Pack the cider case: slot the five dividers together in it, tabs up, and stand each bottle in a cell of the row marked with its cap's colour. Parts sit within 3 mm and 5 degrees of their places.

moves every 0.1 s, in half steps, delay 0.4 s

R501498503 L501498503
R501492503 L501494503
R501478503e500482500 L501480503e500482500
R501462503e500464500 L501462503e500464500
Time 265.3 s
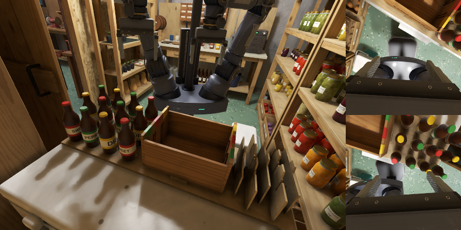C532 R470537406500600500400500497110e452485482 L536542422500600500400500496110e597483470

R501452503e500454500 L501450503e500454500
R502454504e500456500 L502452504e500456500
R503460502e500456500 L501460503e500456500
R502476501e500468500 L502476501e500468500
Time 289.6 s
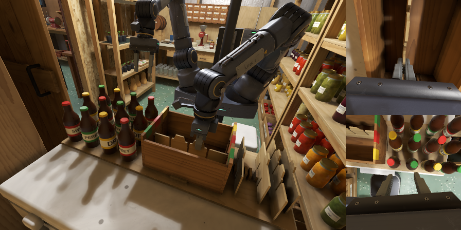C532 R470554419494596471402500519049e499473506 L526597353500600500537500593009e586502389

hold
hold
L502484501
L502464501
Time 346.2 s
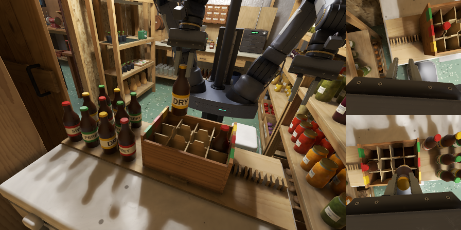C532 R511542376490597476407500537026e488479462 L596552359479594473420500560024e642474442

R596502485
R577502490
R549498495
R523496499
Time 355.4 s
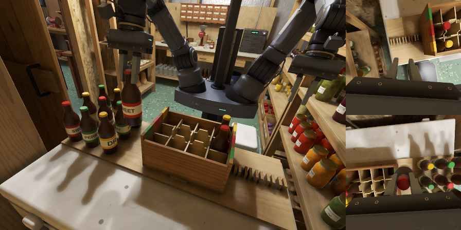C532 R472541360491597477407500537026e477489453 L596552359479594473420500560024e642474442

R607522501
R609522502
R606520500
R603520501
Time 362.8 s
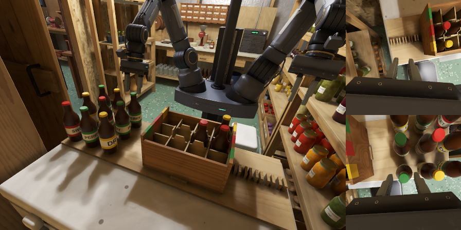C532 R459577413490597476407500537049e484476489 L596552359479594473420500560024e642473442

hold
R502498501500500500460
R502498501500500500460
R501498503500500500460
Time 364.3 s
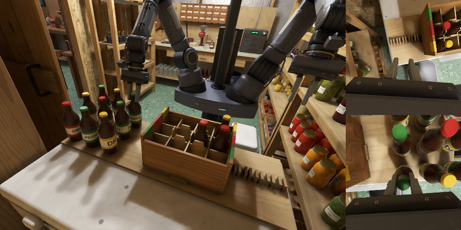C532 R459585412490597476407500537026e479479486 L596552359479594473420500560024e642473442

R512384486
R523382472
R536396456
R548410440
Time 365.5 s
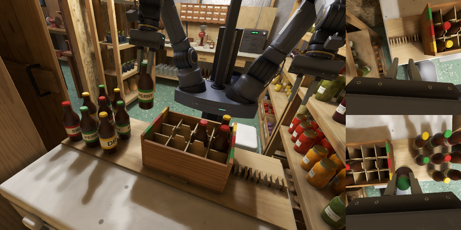C532 R478545389490597476407499537026e483477483 L596552359479594473420500560024e642473442

R575486409e520534396
R577486413e530538398
R581490417
R586494425
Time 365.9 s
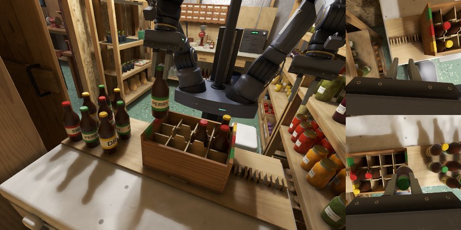C532 R493543370490597476407499537026e481481463 L596552359479594473420500560024e642473442

R594500436
R600504444
R604508453
R595510462
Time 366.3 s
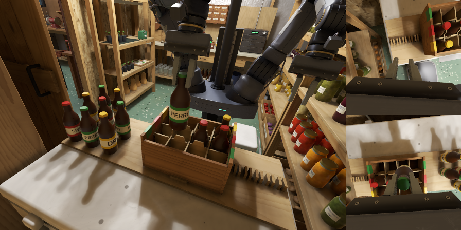C532 R509541352490597476407499537026e488488442 L596552359479594473420500560024e642474442

R578508473
R549504482
R522500494
R506498501
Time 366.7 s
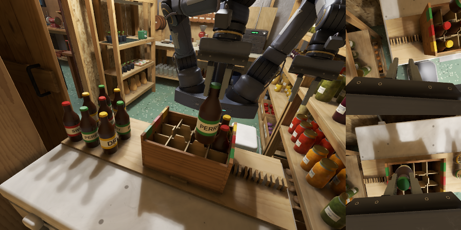C532 R530543341490597476407500537026e502495428 L597552359479594473420500560024e642474442

hold
hold
R500494504
hold
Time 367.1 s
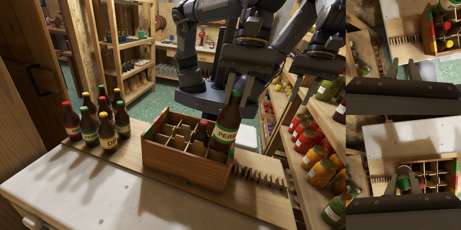C532 R539545337490597476407500537026e512499422 L597552359479594473420500560024e642474442

R497494505
hold
R497494505
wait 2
R497506505
R497518505498502499500
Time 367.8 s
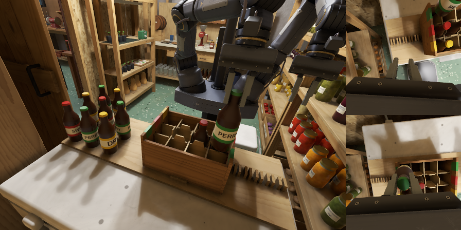C532 R539545337490597476407500537026e512499422 L597552359479594473420499560024e642474442

R497534505
R500542504e482510495
R500546504
R500546504
R500548504
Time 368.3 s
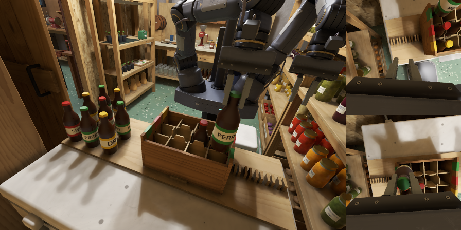C532 R538547337490596475407500537026e511499423 L597552359479594473420499560024e642474442

R500556504
R498572503
R498584503
R500578504
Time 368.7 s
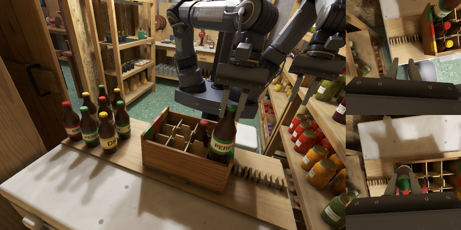C532 R538556337490596475407500537026e508500422 L597552359479594473420499560024e642474442

R498560503
R500538504
R500526504500498500523
R500510504
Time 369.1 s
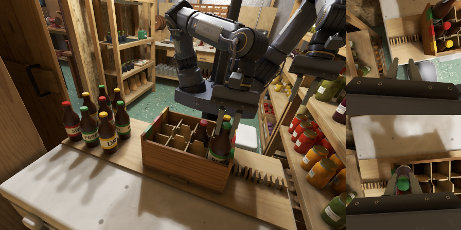C532 R538572337490596475407500537026e506503420 L597552359479594473420500560024e642474442

R498502503500500500500
hold
hold
hold
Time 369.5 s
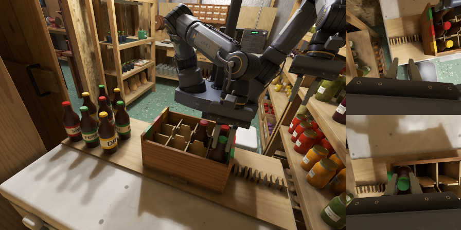C532 R539582337491596475407500537026e506506418 L597552359479594473420500560024e642474442

hold
hold
hold
hold
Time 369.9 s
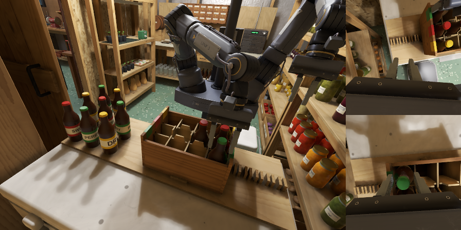C532 R538583337490596475407500537049e506506418 L597552359479594473420500560024e642474442

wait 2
R499482502
R496462502e495494504
R488440509e488484514
R473432519
R447450537
R422476552
R405496563
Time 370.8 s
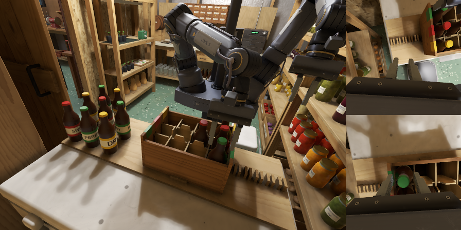C532 R538578337490596475407500537049e505505418 L597552359479594473420499560024e642474442

R398500566
R400502567e434474568
R400500567e438478568
R397500568
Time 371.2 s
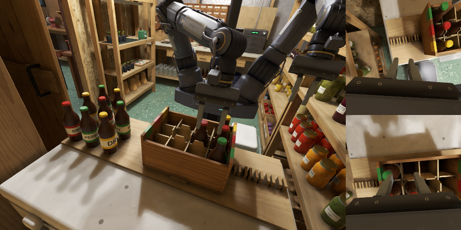C532 R526570345490596475407500537049e497498426 L597552359479594473420499560024e642474442

R400500567
R399502569
R401502566
R397502568502500501500
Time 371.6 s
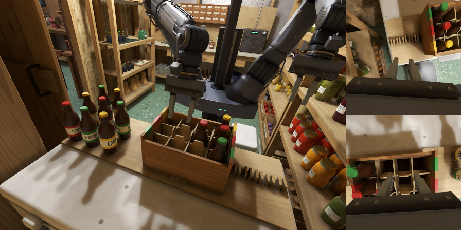C532 R505570358491596475407501537049e484492441 L596552359479594473420499560024e642474442

R400502567
R400500567e480494564
R401500566
R401502566
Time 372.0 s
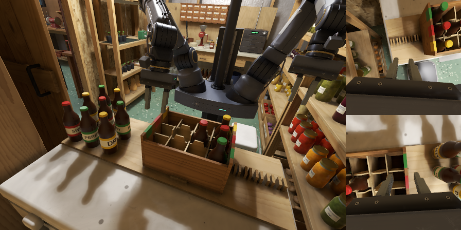C532 R485571371491596475407501537049e476488456 L596552359479594473420499560024e642474442

R408502561
R431500548
R454500533
R479498516
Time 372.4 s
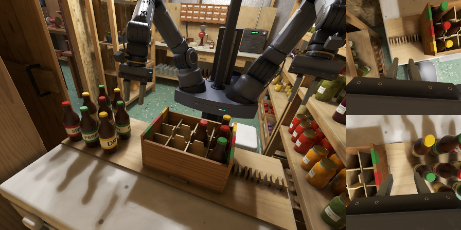C532 R464571384491596475407500537049e472486470 L596552359479594473420500560024e642474442

R493498505
hold
hold
hold
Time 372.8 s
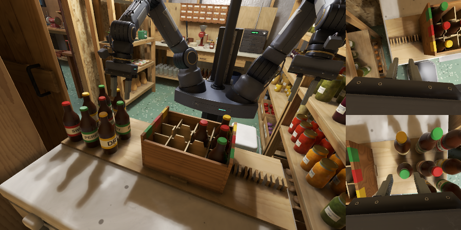C532 R451572393491596475407500537049e471485478 L596552359479594473420500560024e642474442

hold
hold
R503498502
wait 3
R499510493
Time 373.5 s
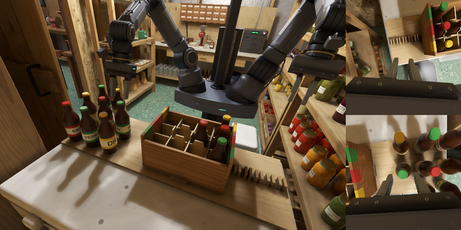C532 R450572393490596476407500537049e471485478 L596552359479594473420500560024e642474442

R496526486
R496546486
R499556493
R500550500
R501534503500500500500
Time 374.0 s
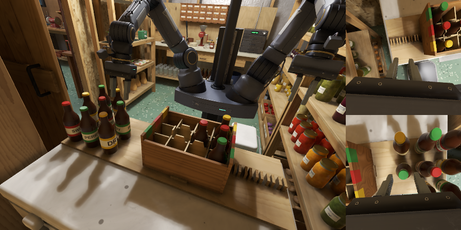C532 R451573392490596476407500537049e471485477 L596552359479594473420500560024e642474442

R501516503
hold
hold
R502498501500500500460
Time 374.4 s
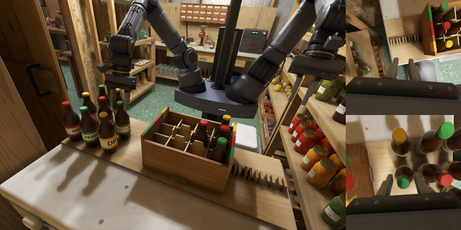C532 R450583390491597476407500537049e467489473 L596552359479594473420500560024e642474442

R502498501500500500460
R502498501500500500460
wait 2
R501500503500500500465
hold
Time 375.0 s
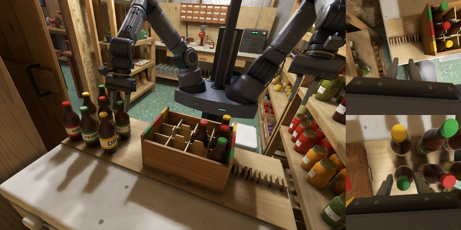C532 R450585390491597476407500537049e466489472 L596552359479594473420500560024e642474442

hold
hold
hold
hold
hold
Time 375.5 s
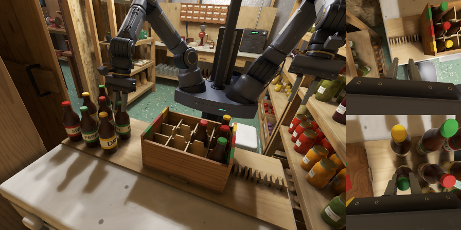C532 R450585390491597476407500537026e466489472 L596552359479594473420500560024e642474442

hold
R502484501
R503464499
R507428492e513484517
R515398486e520480518
R526388474
R536394461
R548404447
R554418441
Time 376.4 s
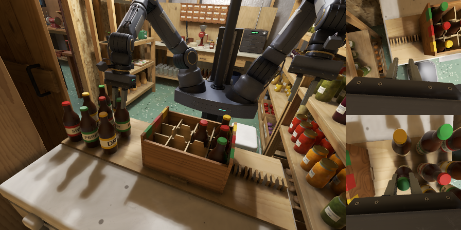C532 R450579390491597477407500537026e468488473 L596552359479594473420500560024e642474442

R562430434
R566438432
R574446429
R581454431
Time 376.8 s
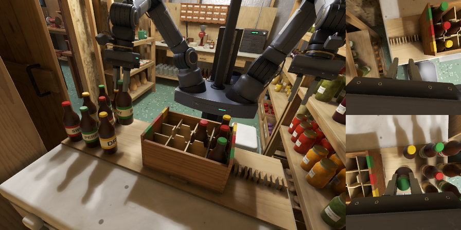C532 R457558382491597477407500537026e472485472 L596552359479594473420500560024e642474442

R591472437
R596488444e525516436
R602502454
R604510458
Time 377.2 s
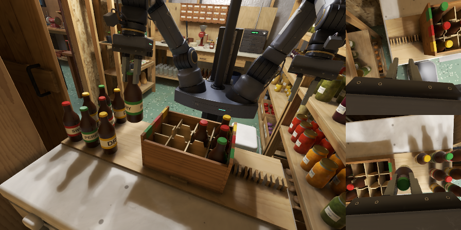C532 R470546368490597477407500537026e475486461 L596552359479594473420500560024e642474442

R608516460
R605516461
R601516463
R595514466
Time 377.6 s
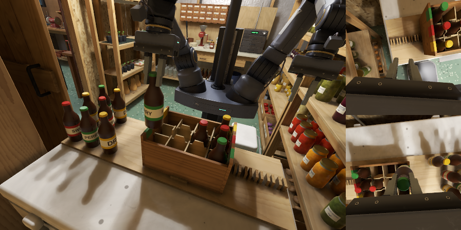C532 R490543356490597476407500537026e481489447 L596552359479594473420500560024e642474442

R574510475
R548506484
R519500495
R504496500
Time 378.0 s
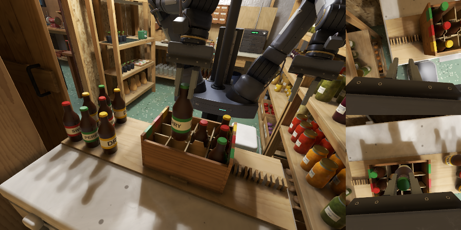C532 R511547348490597476407500537026e491492436 L597552359479594473420500560024e642474442

hold
hold
hold
hold
